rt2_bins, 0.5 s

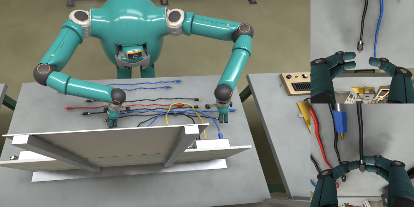R 473 -134 24, 9 -32 -94, 97 24 1, 8, tips 0 -14 129, 12 9 130, -12 14 131. L 487 470 59, 5 33 -94, -99 14 0, 27, tips 0 23 129, 12 -22 131, -12 -21 130. Base. Camera 825 58 931, -43 6 -90, 7 100 3

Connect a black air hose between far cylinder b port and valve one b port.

0 128 128 128 128 128 128 255 128 128 128 128 128 128 128 128 128 130 129 113 128 128 120 201 128 128 128 128 128 128 128 128 128 128 128 128
